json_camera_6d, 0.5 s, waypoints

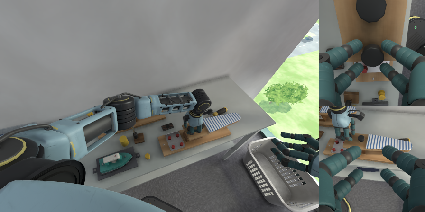R 379 117 434, -38 -27 89, 89 -36 27, 26, tips 19 -21 131, 19 21 131, -19 21 131, -19 -21 131. L 161 114 719, 1 62 79, 27 75 -60, 23, tips 19 19 131, 19 -20 131, -19 -20 131, -19 20 131. Base. Head 23 52. Camera 1569, 0 -62 -79
{"right": {"position": [0.379, 0.117, 0.434], "rotation": [-0.244, -0.895, -0.373, 0.892, -0.358, 0.275], "gripper": 0.026, "thumb": [0.019, -0.021, 0.131], "index": [0.019, 0.021, 0.131], "middle": [-0.019, 0.021, 0.131], "ring": [-0.019, -0.021, 0.131]}, "left": {"position": [0.161, 0.114, 0.719], "rotation": [0.962, -0.219, 0.160, 0.272, 0.754, -0.598], "gripper": 0.023, "thumb": [0.019, 0.019, 0.131], "index": [0.019, -0.020, 0.131], "middle": [-0.019, -0.020, 0.131], "ring": [-0.019, 0.020, 0.131]}, "base": [0.000, 0.000, 0.000], "head": [0.401, 0.902]}

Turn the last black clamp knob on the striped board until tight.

{"right": {"position": [0.379, 0.117, 0.434], "rotation": [-0.251, -0.894, -0.370, 0.893, -0.362, 0.268], "gripper": 0.026, "thumb": [0.019, -0.021, 0.131], "index": [0.019, 0.022, 0.131], "middle": [-0.019, 0.021, 0.131], "ring": [-0.019, -0.021, 0.131]}, "left": {"position": [0.161, 0.114, 0.719], "rotation": [0.445, -0.706, 0.550, 0.895, 0.346, -0.280], "gripper": 0.013, "thumb": [0.019, 0.014, 0.131], "index": [0.019, -0.015, 0.131], "middle": [-0.019, -0.015, 0.131], "ring": [-0.019, 0.015, 0.131]}, "base": [0.000, 0.000, 0.000], "head": [0.401, 0.902]}
